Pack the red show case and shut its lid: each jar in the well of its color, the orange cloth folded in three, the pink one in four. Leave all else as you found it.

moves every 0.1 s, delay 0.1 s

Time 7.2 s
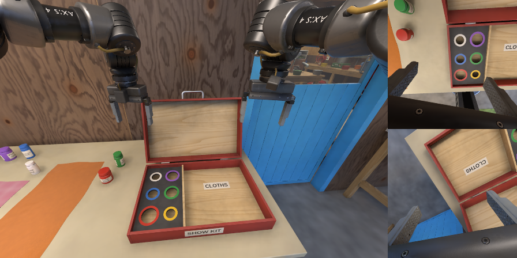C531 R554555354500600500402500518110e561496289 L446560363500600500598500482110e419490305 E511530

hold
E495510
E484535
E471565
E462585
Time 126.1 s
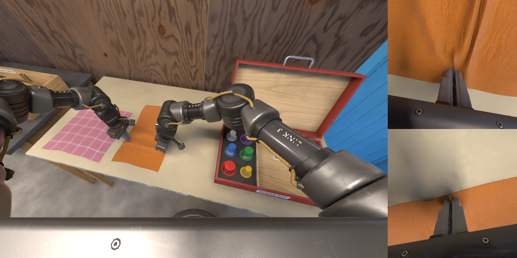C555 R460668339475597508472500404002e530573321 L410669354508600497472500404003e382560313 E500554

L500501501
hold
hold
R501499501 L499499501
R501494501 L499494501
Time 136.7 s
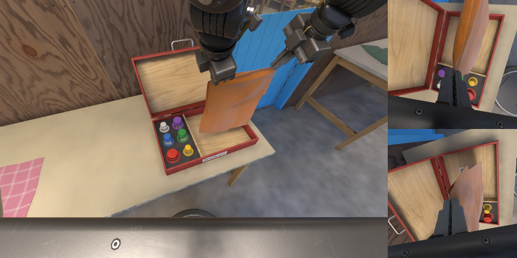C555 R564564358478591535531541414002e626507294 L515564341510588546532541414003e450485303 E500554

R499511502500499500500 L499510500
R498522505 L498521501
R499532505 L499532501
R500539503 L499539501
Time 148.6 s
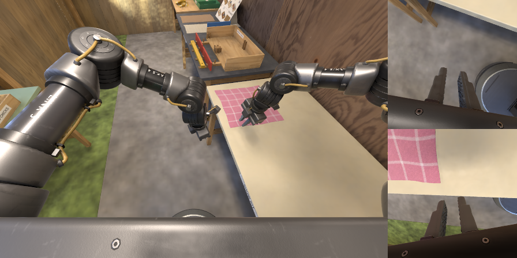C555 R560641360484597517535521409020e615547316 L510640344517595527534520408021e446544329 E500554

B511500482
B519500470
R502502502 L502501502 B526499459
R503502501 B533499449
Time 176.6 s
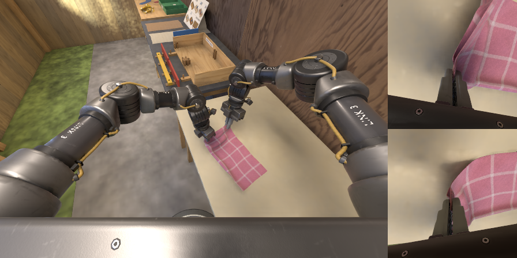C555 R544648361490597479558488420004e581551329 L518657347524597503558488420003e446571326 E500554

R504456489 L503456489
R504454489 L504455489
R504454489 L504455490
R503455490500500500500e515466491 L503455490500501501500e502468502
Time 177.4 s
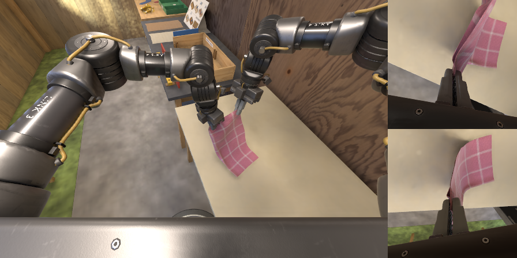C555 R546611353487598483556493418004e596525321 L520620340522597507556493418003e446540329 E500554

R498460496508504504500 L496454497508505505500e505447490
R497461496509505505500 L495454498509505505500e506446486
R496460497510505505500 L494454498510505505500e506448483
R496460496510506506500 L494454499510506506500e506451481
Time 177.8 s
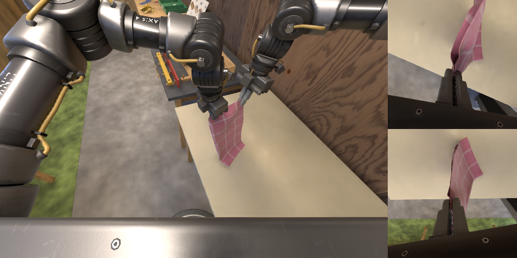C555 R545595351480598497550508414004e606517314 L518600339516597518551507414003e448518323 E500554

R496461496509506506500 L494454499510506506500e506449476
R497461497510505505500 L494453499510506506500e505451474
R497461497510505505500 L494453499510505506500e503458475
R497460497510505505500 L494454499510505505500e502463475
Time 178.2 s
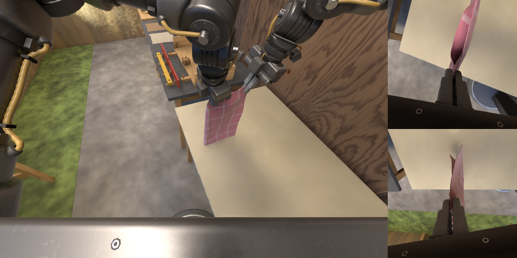C555 R543578350473595513542524413004e614510306 L515581338510595531542524412003e450499313 E500554

R497461497509505506500 L494455499510505505500e503459468
R496464497508505505500 L495458499509505505500e503462468
R497470497507504504500 L496464499507505505500e502472475
R498478498506503503500 L497474499505503503500
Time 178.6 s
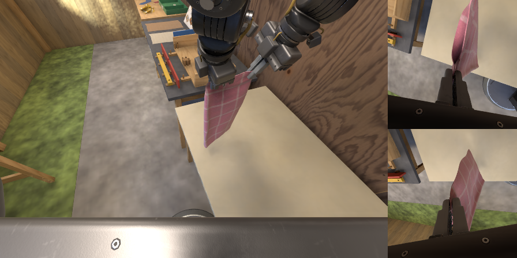C555 R542564349468591527534537414004e618505300 L513564338506591542533537414003e450484302 E500554

R499487500503502502500 L498485500503502502500
R499494501501501501500 L499493501502501501500
hold
hold
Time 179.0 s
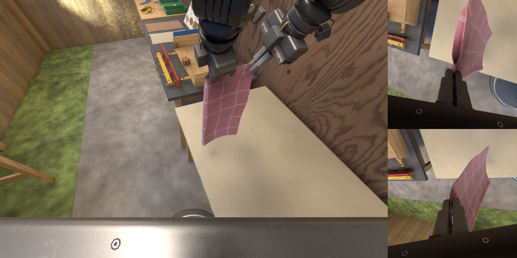C555 R542560348467589530532541414004e619504298 L513560338505589544531541414003e451482299 E500554

hold
hold
hold
B498500498
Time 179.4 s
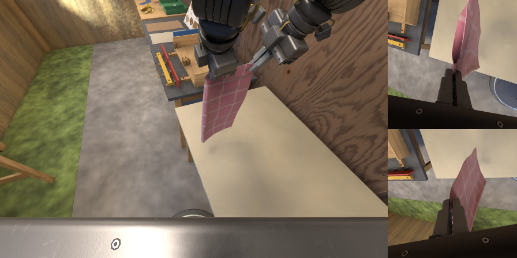C555 R542560348466589530532541414004e619504298 L513560338505589544531541414003e451482299 E500554

B490500493
B479500484
R501498496501500500500 B466501477
R502497492 B456501471
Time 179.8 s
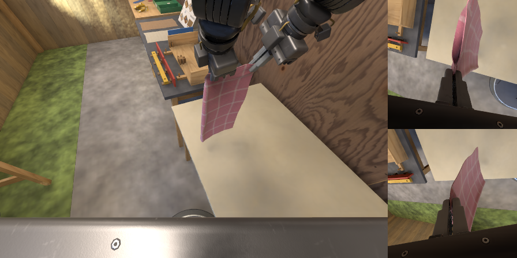C555 R542561348467590529532540414004e619504296 L513561338506590544531540414003e451482297 E500554

R502497493 L501497493 B447501465
L500498496 B442502459
R499499499 B437502453
B436502452
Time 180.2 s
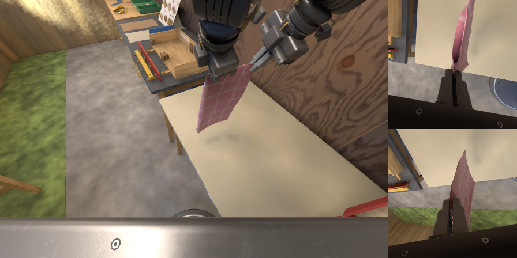C555 R542560348467589530532541414004e619504298 L513560338505589544531541414003e451482299 E500554

B435502451
B438503452
B444502456
B450502462
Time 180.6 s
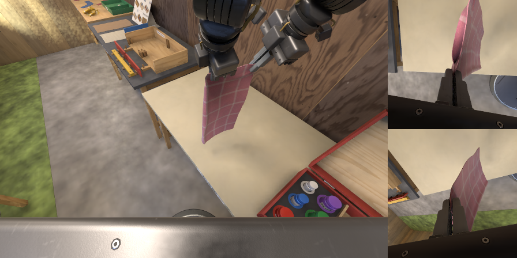C555 R542560348466589530532541415004e619504299 L513560338505589545531541414003e450482300 E500554

B460501471
B470501478
B481500486
R498502504 L498501504 B493500493
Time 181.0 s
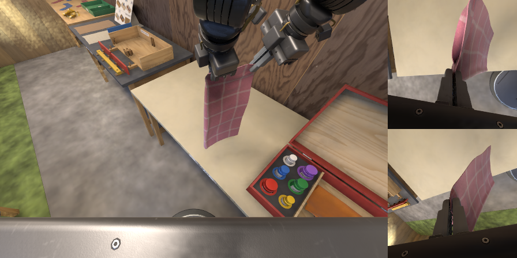C555 R542560349466589531532541415004e619504299 L513560338505589545531541414003e451482300 E500554

B499500493
B501500485
L500501501 B501500475
B500500466
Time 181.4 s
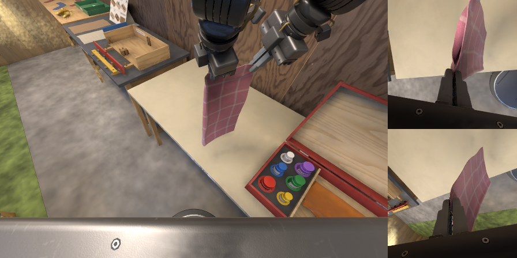C555 R542561348467589530532541414004e620504297 L513560338506590544532540414003e451482298 E500554

R503498497 L503499496 B500500458
B500500452
R501499499 L501500500 B500500445
B500500440
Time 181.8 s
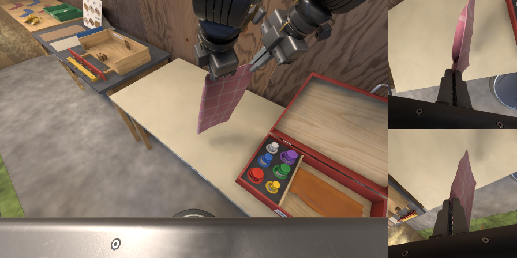C555 R542560348467589530532541415004e619504298 L513560338505589545531541414003e451482299 E500554

R500500500 B500500434
B500500428
B500500424
B500500421
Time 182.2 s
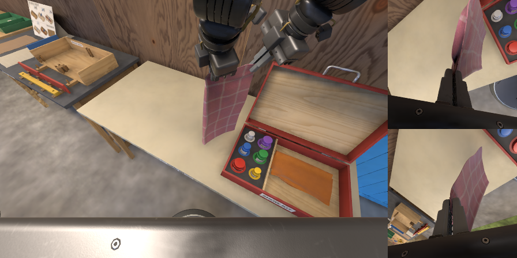C555 R543560348467589530532541414004e620504298 L513560338505589544531541414003e451482299 E500554

R501500499500501500500 B500500420
B501500417
B501500416
B500500418
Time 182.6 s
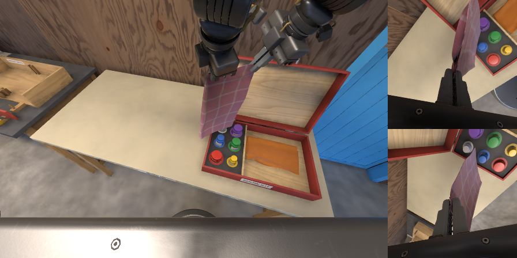C555 R543560348467589530531541414004e620504298 L513560338505589544531541414003e451482299 E500554

B500500419
B500500422
B500500424
B500500430
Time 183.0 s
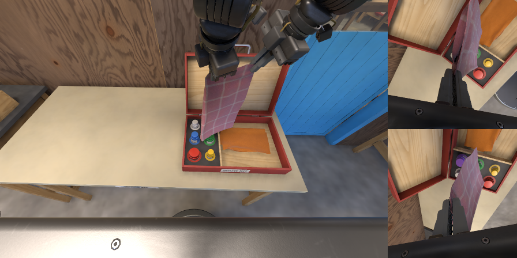C555 R543560348467589530531541414004e619504298 L513560338505589544531541414003e451482299 E500554

B500500435
B500500441
R499499500 B500500448
R498499500 B501500455
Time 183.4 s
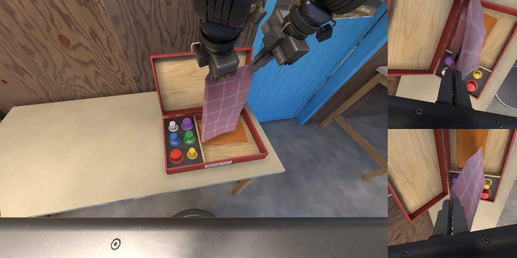C555 R543560348467589530531541414004e619504298 L513560338505589544531541414003e451482299 E500554

B501500463
B500500471
R498500501 L498500500 B500500479
B500500489
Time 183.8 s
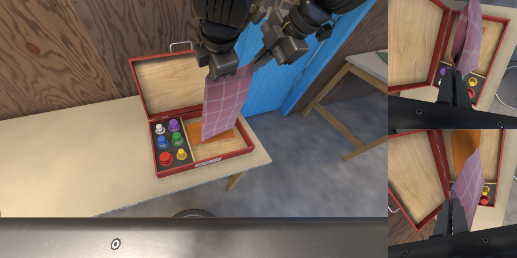C555 R542560348467589530531541414004e619504298 L513560338505589544531541414003e451482299 E500554

R498500500500499500500 L498500500
hold
hold
hold
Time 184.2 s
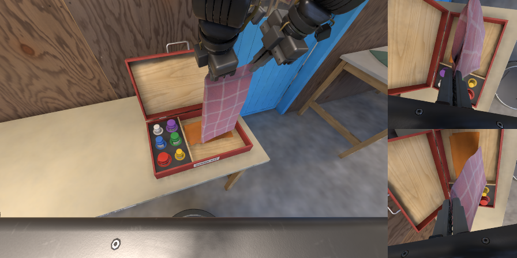C555 R542560348466589530532541414004e619504298 L513560338506589544532541414003e451482299 E500554

hold
hold
hold
hold
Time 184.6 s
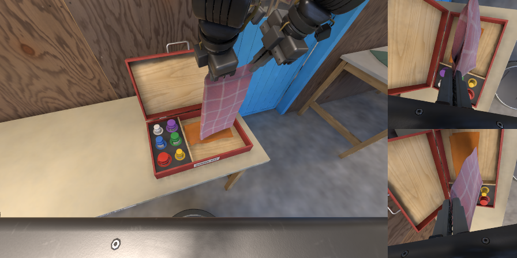C555 R542560349466589530532541414004e619504298 L513560338505589544531541414003e450482299 E500554

hold
hold
hold
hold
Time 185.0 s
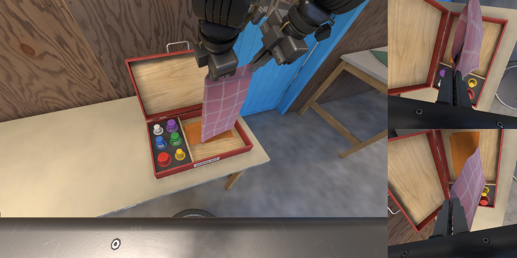C555 R542560348466589530532541414004e619504298 L513560338505589544531541414003e451482299 E500554

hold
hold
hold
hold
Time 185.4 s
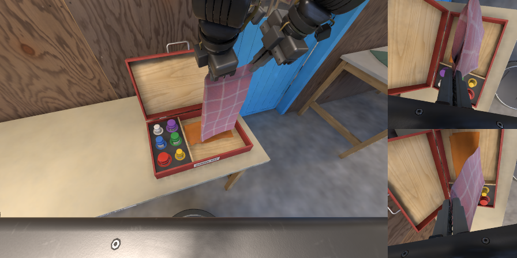C555 R542560348466589530532541414004e619504298 L513560338505589544532541414003e451482299 E500554

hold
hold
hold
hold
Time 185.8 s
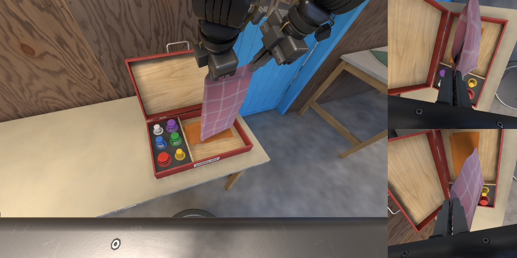C555 R542560348466589530532541414004e619504298 L513560338505589544531541414003e451482299 E500554

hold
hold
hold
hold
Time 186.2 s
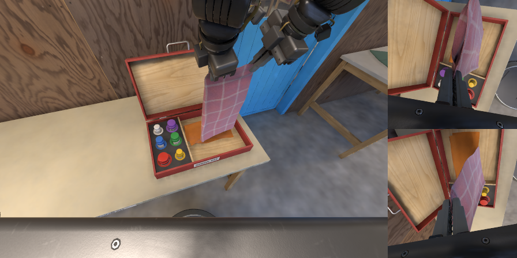C555 R542560348466589530532541414004e619504298 L513560338505589544531541414003e451482299 E500554

R504505494500502500500 L503506496500502500500
R507513489500504500500 L505513492500503500500
R507523490 L505523492500503500500
R505532494500502500500 L504531495500502500500
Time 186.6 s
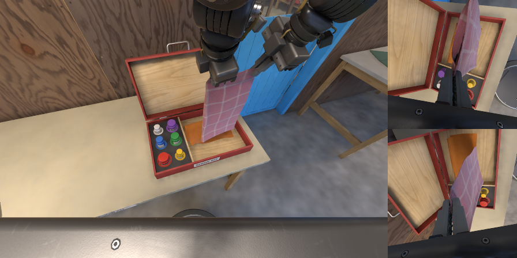C555 R544565346468589531529541414004e622507298 L515565336507589544529541413003e452484301 E500554

R502538498 L502538499
R500540502 L499539503
R497537509499500500500 L496536509e503520516
R494530516 L494530516499501499500e498519515
